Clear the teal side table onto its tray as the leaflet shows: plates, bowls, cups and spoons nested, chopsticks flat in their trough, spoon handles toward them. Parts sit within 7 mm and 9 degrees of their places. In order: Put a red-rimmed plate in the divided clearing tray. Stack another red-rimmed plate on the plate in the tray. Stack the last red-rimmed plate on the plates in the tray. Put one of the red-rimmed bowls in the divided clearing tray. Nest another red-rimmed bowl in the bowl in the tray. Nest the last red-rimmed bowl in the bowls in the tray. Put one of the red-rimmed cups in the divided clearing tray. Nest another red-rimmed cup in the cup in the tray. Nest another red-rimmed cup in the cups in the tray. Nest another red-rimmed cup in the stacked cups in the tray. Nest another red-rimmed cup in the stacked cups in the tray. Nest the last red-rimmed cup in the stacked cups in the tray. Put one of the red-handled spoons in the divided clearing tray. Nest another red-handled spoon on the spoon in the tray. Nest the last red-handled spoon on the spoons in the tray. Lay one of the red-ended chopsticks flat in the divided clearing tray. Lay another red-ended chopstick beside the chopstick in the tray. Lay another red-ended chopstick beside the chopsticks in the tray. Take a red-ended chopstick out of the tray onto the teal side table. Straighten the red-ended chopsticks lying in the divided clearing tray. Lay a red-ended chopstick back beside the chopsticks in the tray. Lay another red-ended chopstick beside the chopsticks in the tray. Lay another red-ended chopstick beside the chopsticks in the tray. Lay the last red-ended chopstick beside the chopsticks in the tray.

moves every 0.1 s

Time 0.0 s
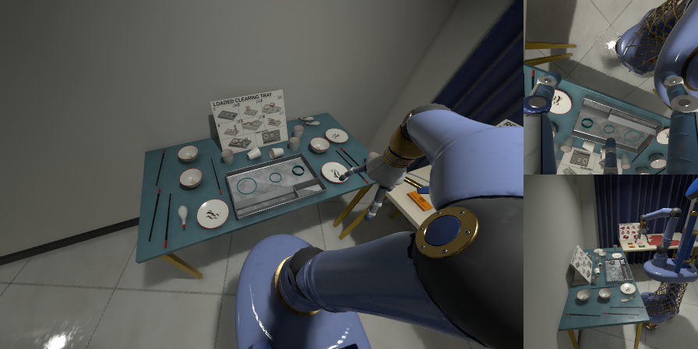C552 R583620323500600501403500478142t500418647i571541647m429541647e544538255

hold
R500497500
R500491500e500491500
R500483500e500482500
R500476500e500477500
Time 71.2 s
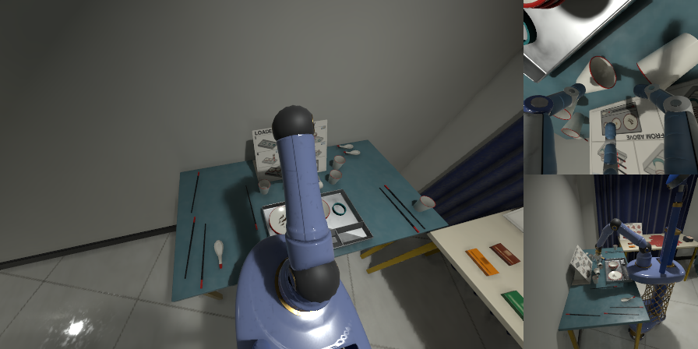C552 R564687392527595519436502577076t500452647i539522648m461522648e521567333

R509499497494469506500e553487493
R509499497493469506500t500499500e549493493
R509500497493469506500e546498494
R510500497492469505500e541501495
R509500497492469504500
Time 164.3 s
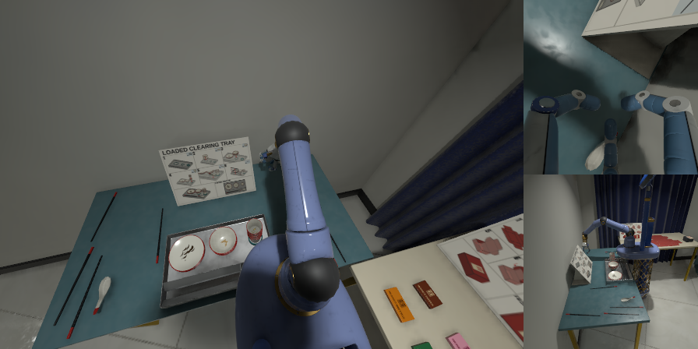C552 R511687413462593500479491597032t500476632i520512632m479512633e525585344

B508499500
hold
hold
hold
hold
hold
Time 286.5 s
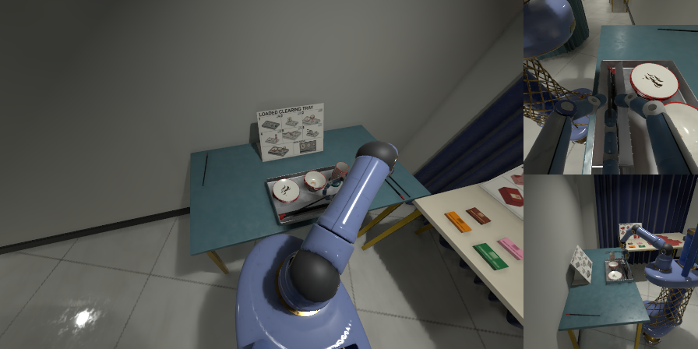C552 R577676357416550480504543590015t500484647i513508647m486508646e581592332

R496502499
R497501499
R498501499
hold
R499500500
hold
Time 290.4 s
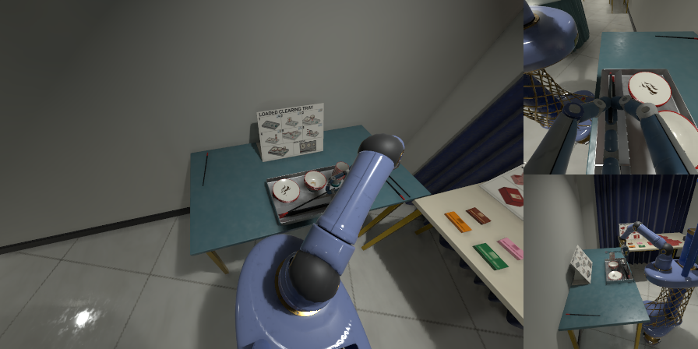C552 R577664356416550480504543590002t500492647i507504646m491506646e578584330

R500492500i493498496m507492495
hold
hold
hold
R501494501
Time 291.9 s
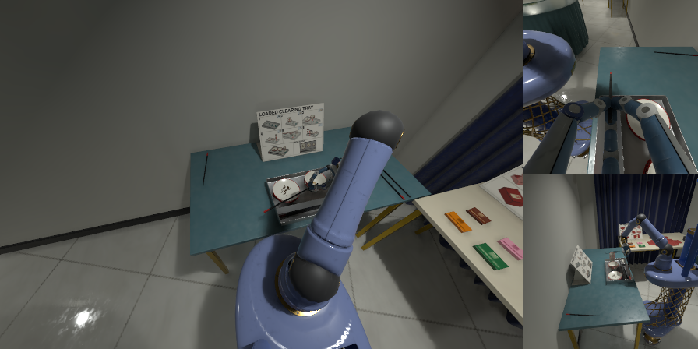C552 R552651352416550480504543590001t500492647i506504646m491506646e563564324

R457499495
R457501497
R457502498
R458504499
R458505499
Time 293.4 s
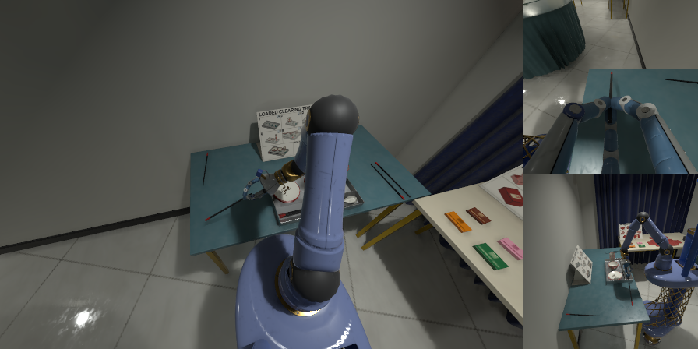C552 R486662346416549479503544590001t500493647i506504646m490506647e536557325

R486525498t499509495i492497496
R493521499
R497518499
R499514499t499508496i493498497m509491494
R500507500t499506497i495499498m508492495
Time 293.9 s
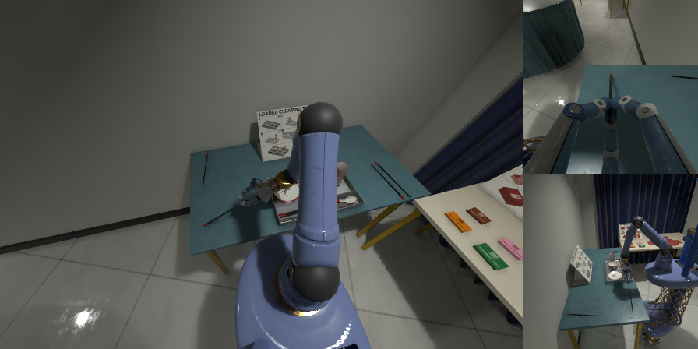C552 R481673345415549479503544590001t500493647i506504646m490506647e535565332

Rt499506497
R500500500501500499500t499506496
Rt499507496m509492494
hold
R501499500499501500500
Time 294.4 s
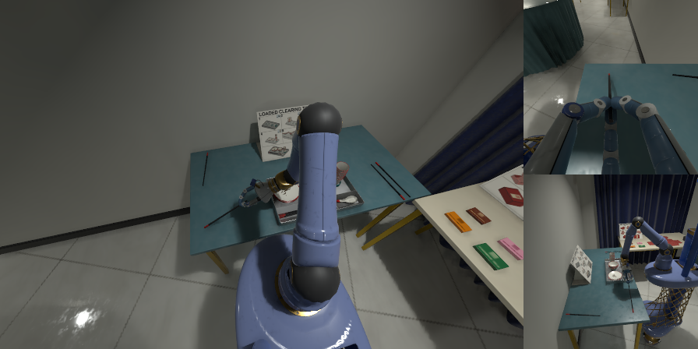C552 R481673345416550480504543590002t500492647i507504647m491506647e535565332

R501500500495503499500
R502502500491505498500
R502504501486508497500
R504506502483511496500
R505508502479513495500
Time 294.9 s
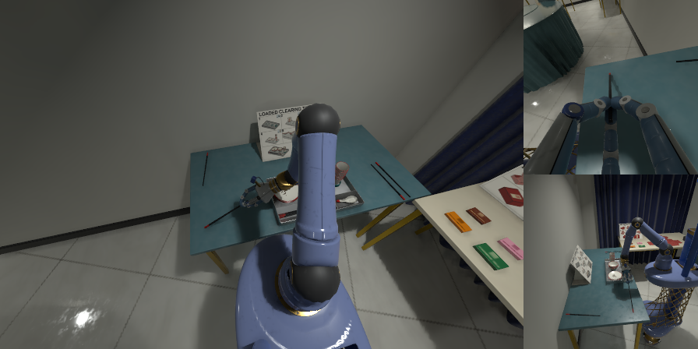C552 R482675346416550480516559579002t500492647i507504647m491506647e535566333

R506510501477514494500t499508496i493497496m510491493
R507511501476515494500t499509495i492496495m511490492
R507512502475515494500t499509495
R507513502475515493500t499509495i492497495
R507514502476515493500t499509496
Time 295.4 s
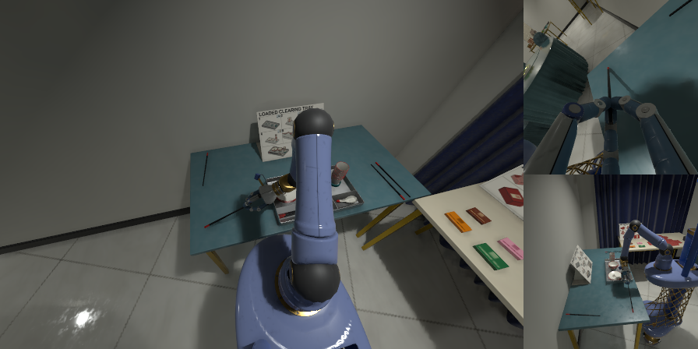C552 R486681347416550479540583539001t500493646i506503646m491506646e534572337

R507514501480513493500t499509496
R506515502486510493500
R506515502493505493500
R506515501498502494500t499507496i494498497m510491493
R505515501501500495500t499506497i496499498m508492495
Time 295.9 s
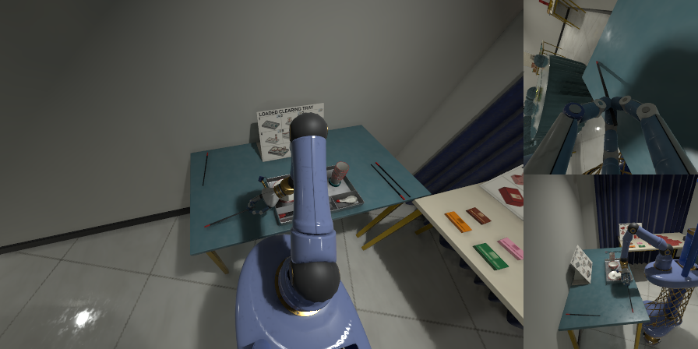C552 R489689347419555480553584513002t500493646i506504646m490506647e533576341

R504516501502500495500t499506497
R504516501502500495500t499505498i495498498m510492494
R504516500501500495500t499505497m511491492
R503515500501500495500e492506503
R502514501501500495500
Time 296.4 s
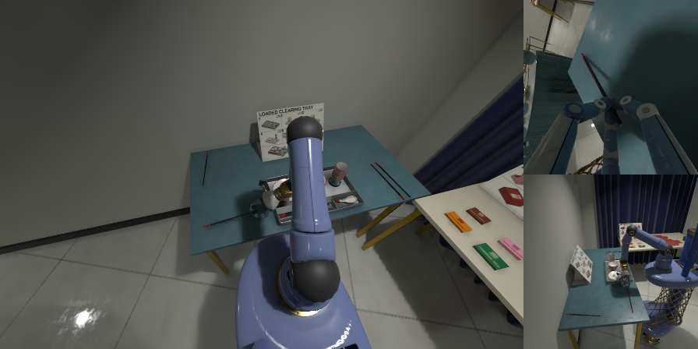C552 R491698348423562481560579514002t500493646i506505647m489506647e531580343

R502513501501500495500t499505498i495496497m511493494
R502512500501500496500
R501509499501500497500t499504499i493495496m512496494
R500507500501500498500t499503499i492495495m511497494
Rt499502499m511498495
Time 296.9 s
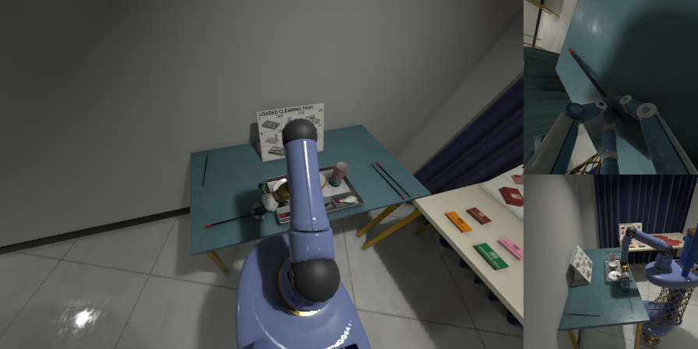C552 R492704348427566482564575516000t500495646i507505647m491503646e529583344

Rt499502499
Rt499502499m511498495
hold
Rt499502499i493497496m509499496
Rt500501500i498499499m503500499
Rt500499500i501500500m499500500
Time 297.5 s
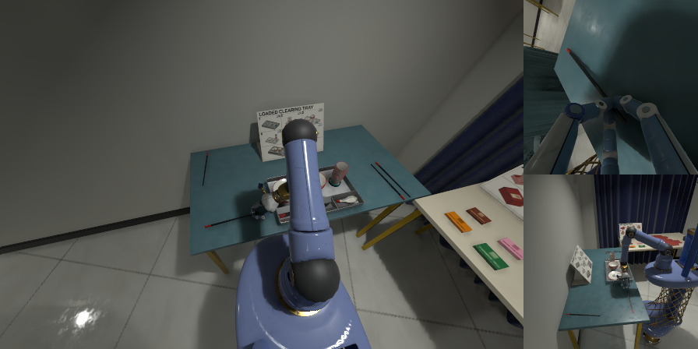C552 R492704348427567483565575516000t500495646i508505647m490503646e529583344

Rt500498500i501500500m499500500
Rt500497500i501501500m499501500
Rt500497500i502501499m498501499
Rt500493500i505503499m495503499
Rt500488501i509505500m491506500
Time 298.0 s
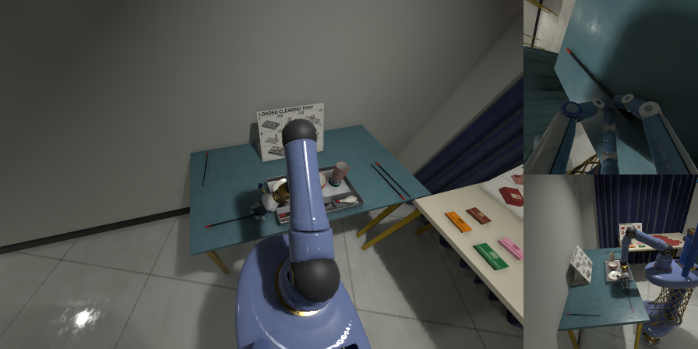C552 R492704348427567483565575516008t500490646i510506647m487505646e529583344

Rm494506501
Ri505503500m497504501
Rt500497500
hold
hold
hold
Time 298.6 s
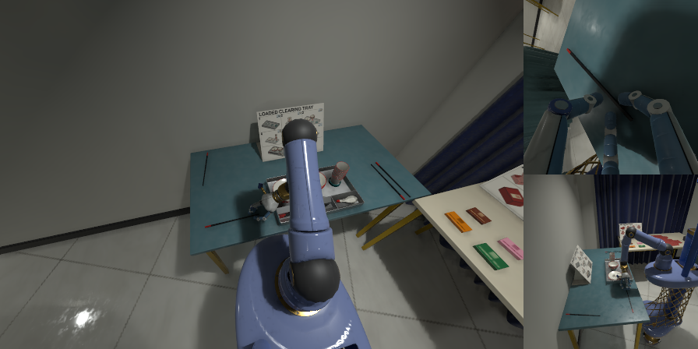C552 R492704348427567483565575516026t500479647i518510647m482510647e529583344

R501493500
R502484500501499499500
R505476501503497499500
R508472503505493499500t500497500i503501500m498502500
R513469503508489498500t500492500i507504500m493504500
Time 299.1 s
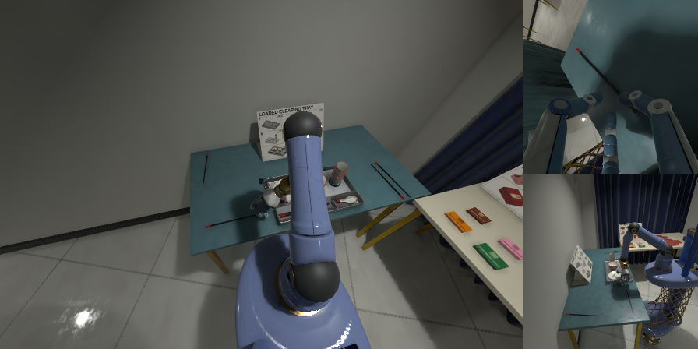C552 R495693349430569482565572525029t500477647i519511646m481511647e528574339

R518469503511487498500t500487500i512507500m488507500
R524473502512485498500t500484500i515509500m485508500
R529479501511485498500t500483500i516509500m484509500
R532484500511485497500t500484500i515509500m485508500
R534489499512485497500m490506500
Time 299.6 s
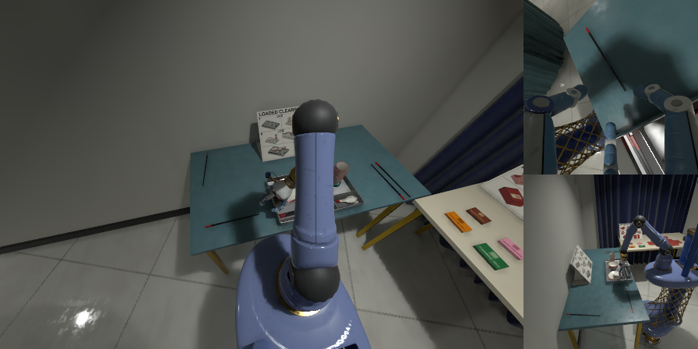C552 R510682349439576481557560556077t500453647i540523647m460523647e531562329

R536493499512485497500i505503500
R537496499511485497500
R537499500511485497500
R537501501512485497500e510498499
R537504501512485497500
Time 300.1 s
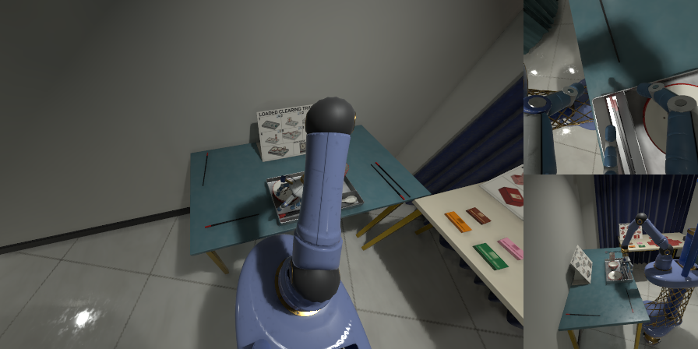C552 R529681349447583484541542581084t500450647i543525647m457525647e538559326

R536506501512485497500
R535509502512485497500
R534511503511486497500
R530514502507491498500
R525517503504496498500
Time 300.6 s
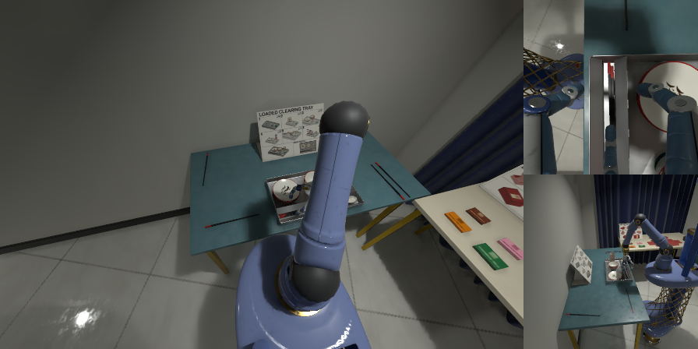C552 R546687351453588488523525594084t500450647i543525647m457525647e547562328

R516517502502498499500
R509515502
R504509501
hold
hold
hold
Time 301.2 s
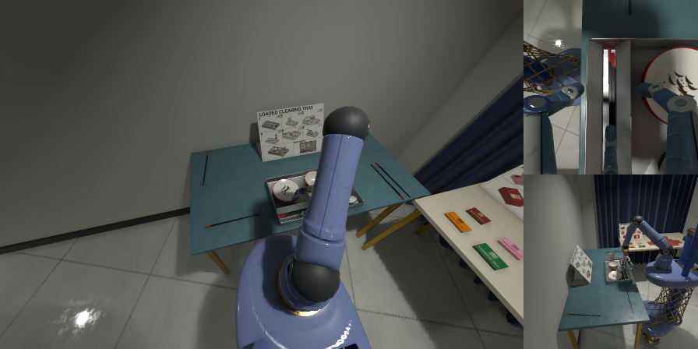C552 R551693352454588489522523595084t500450647i543525647m457525647e550567331

hold
R500505499
R499510499
R500512499500501500500
R500512500
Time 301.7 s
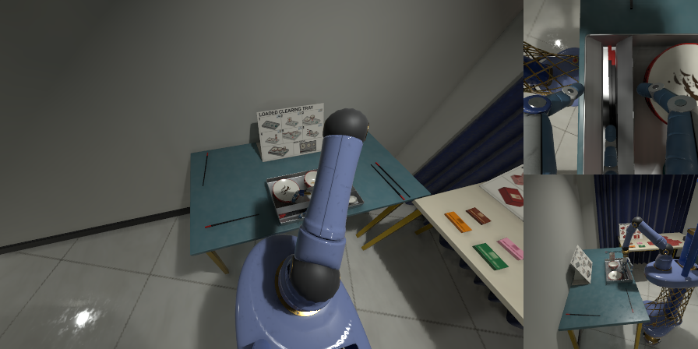C552 R551696351454588489522523595084t500450647i543525647m457525647e552569333

R500512500
R500510500
R500506499
hold
Rm496502501
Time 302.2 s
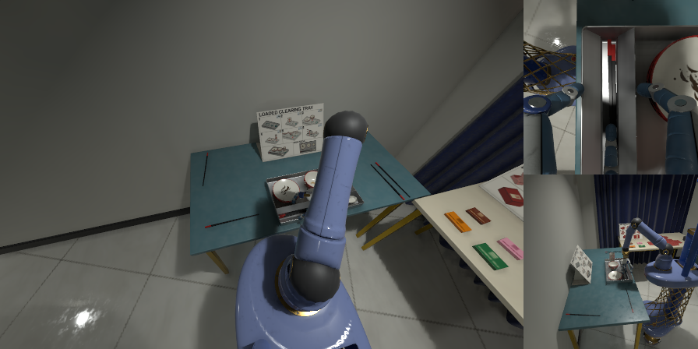C552 R551700352455589490523523595081t500450647i543525647m460524646e553571335

Rm495502501
Rm494502501
R499501500m494503501
R500500500m493503502
R501500499m493503502
R503501499m492504501
R504501500
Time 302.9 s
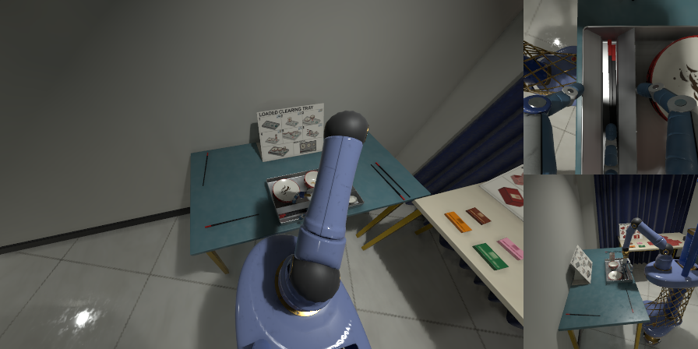C552 R552699352455589490523523595081t500450647i543525647m460524647e553571334

R504501500m490504501
R504501500m490505500
R504501500m489505500
R504501500
R503501500m489505500
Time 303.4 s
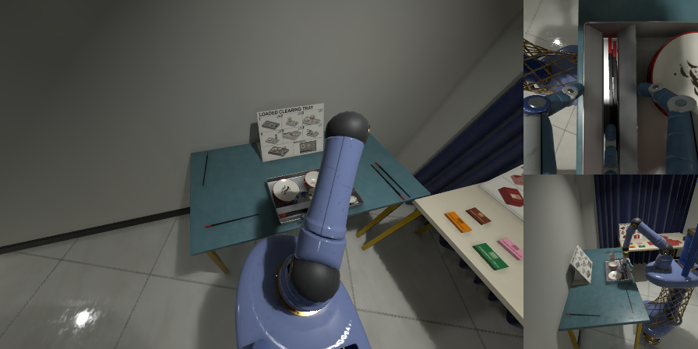C552 R553699352455588489523523595082t500450647i543525647m458524647e554572334

R503501500
R502500500m489506500
R501499500m489506500
R500496500
R500492500m491505500
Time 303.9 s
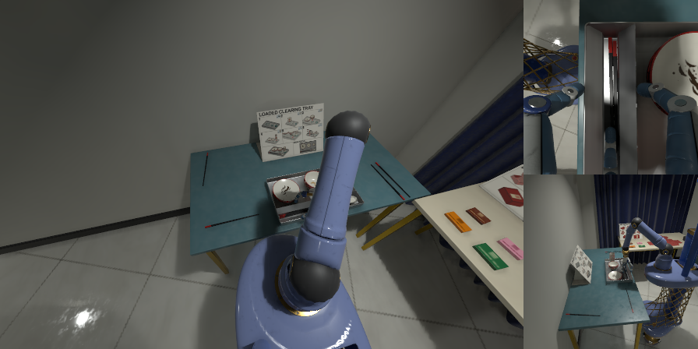C552 R554698352455588490523523595089t500450647i543525647m450528647e554571334

R500489500
R500488500m504498500
R500488500m508496500
R500491500m508496500
R500494500
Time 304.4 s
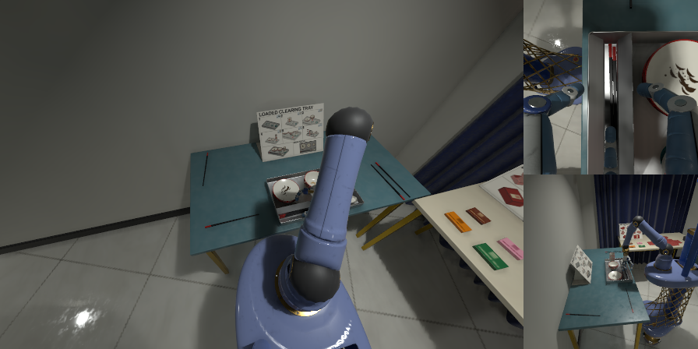C552 R554693352454588489523523595085t500450647i543525647m455526647e552567331

hold
hold
hold
R494503499e495502503
R489507499
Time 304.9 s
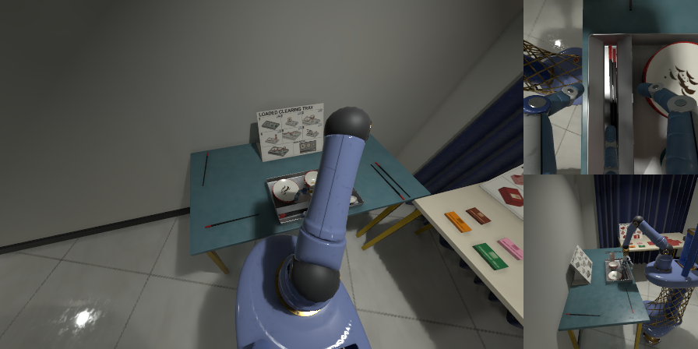C552 R552693351454588489523523595084t500450647i543525647m456525647e551567331

R491512499
R496515499
R498515500
R499512500
R501507500
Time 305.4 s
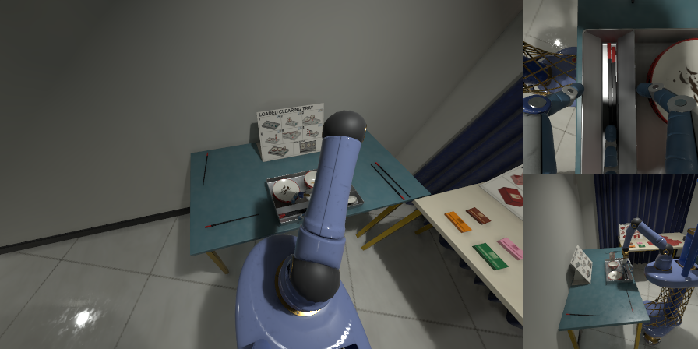C552 R551700351455588489523523595082t500450647i543525647m459524646e552571335

hold
R501502500
R502502500m495502501
R504502500
R504501500m493503502
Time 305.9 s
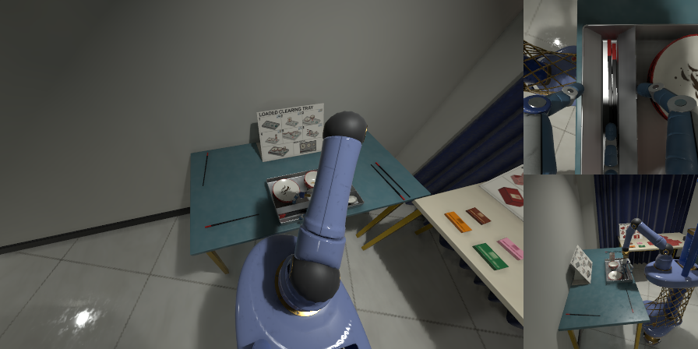C552 R552700351455588490523523595080t500450647i543525647m462522646e553572335

R504501500m491504502
R503501500m490505502
R502501500m488506501
Rm487507501
R501500500m486507501
R501499500m485508501
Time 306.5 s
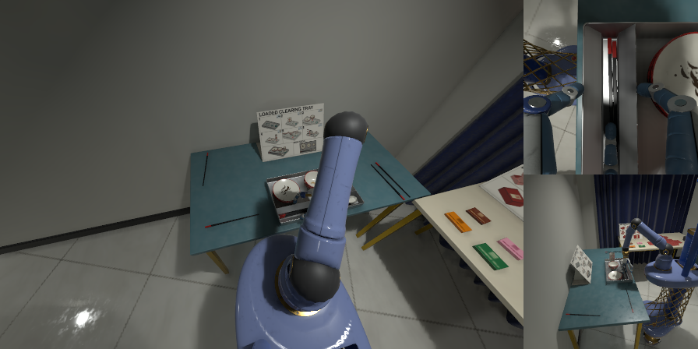C552 R553700352455588490523523595081t500450647i543525647m461523647e553572335

R500498500m485508500
R500496500m485508500
R500492500m487507499
R500488499
R500487499m502499500
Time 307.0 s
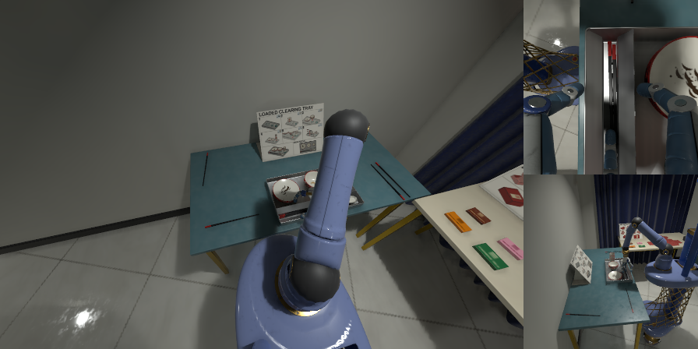C552 R553696351455588489523523595092t500450647i543525647m446530647e552569333

R500488500m509495500
R500491501m510495500
R500494501
R500497500
hold
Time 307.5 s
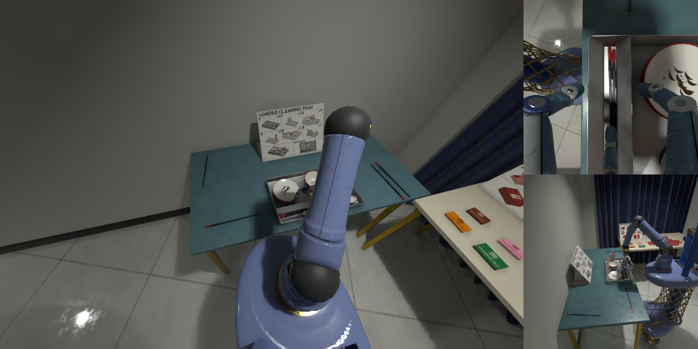C552 R553692352454588489523523595085t500450647i543525647m456526647e551566331

hold
hold
R501499500500506496500
R501499500500513492500
R501499499500516491500
R501499500500516491500
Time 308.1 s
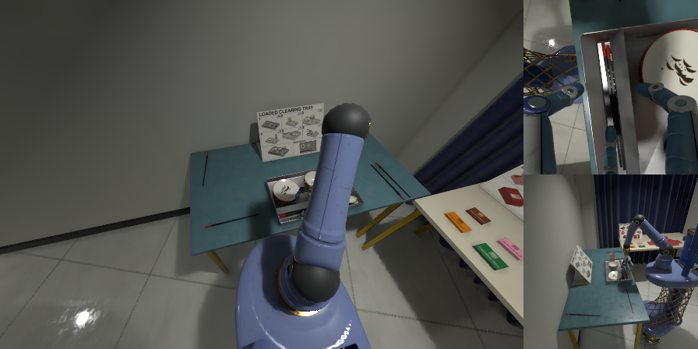C552 R553692352461592495539521590084t500450647i543525647m456526647e548563329

R501498500500516490500
R500498500499515490500
R500499500500515490500
R501499500500516490500
R501499500500516490500
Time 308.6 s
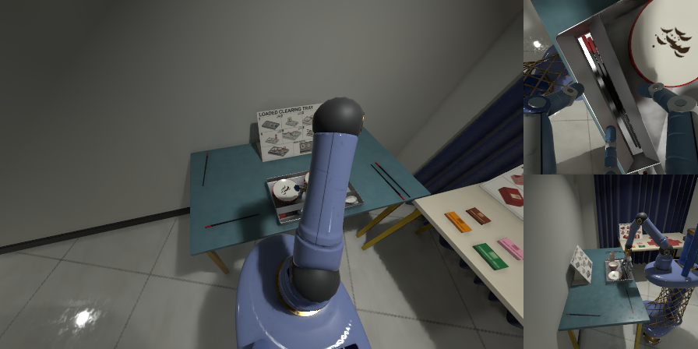C552 R554692352478597504566512574084t500450647i543525647m456526647e541558325

R501499500500516491500
R501499501500516491500
R501499500500515490500
R500499500500515490500
R500499501499516490500
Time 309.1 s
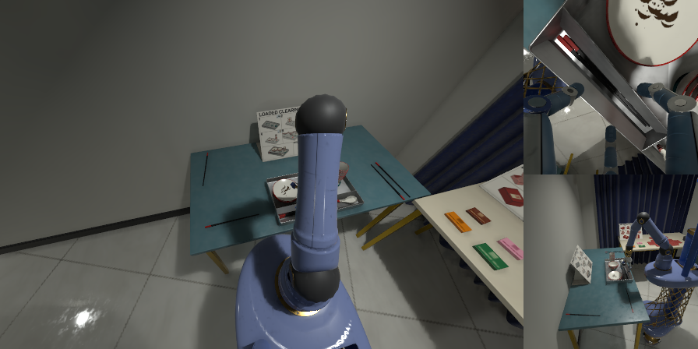C552 R555691352496600507585500552084t500450647i543525647m456526647e531556323

R501499501499516490500
R501500501500515490500
R501499501500515490500
R501499501500515491500
R500499501500509494500
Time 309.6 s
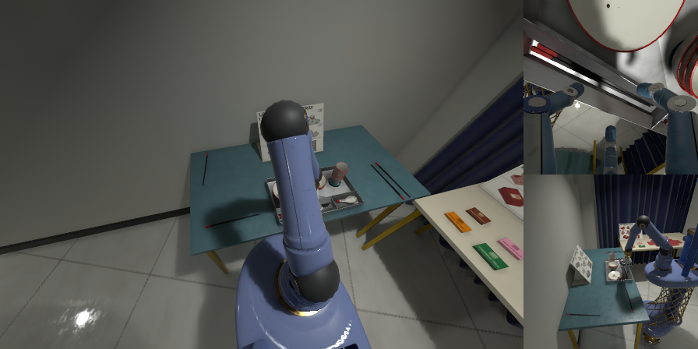C552 R556691352514599505595485526084t500450647i543525647m456526647e513560324

R500500500500503497500
hold
hold
hold
Rt500495501i505503501m497502501
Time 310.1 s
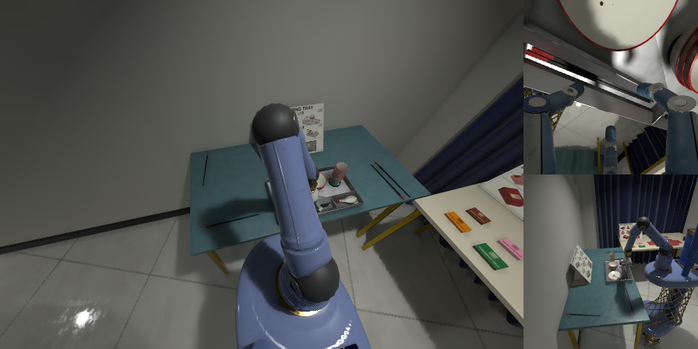C552 R556691352517598504596483523085t500450647i543525647m456526647e510561324

Rt500489502i513508502m488507502
Rt500478501i520512501m481511501
Rt500476500i520512500m480511500
Rt500481498i516509498m484509498
Rt500490498
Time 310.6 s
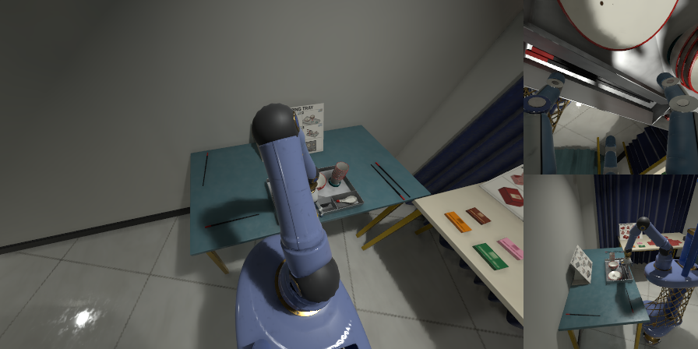C552 R556691352517598504596483523142t500421647i569540648m431540647e510561324

Rt500495499
Rt500498499
R500501500
R501507500
R501514499
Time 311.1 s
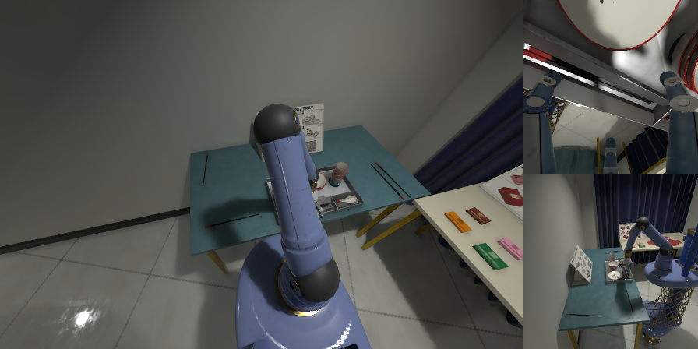C552 R556693352517598504596482523142t500418646i571541647m429541647e511562325

R501518499
R500518500
R500517500e510509511
R500514500e509508509
R500507500e507504505
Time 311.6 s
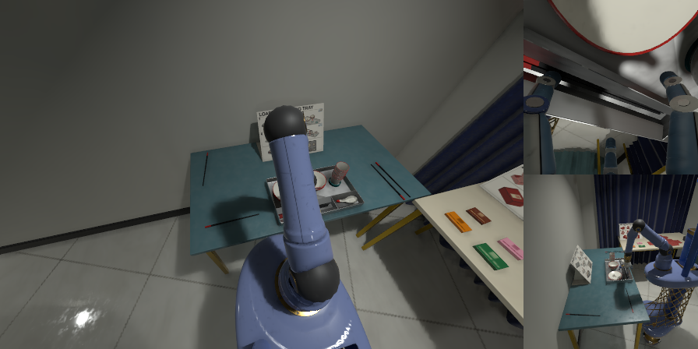C552 R556702352517599504596483523142t500417646i571541647m429541647e517566331

R500502499e504500502
Rt500501501e501501501
hold
hold
R500501500
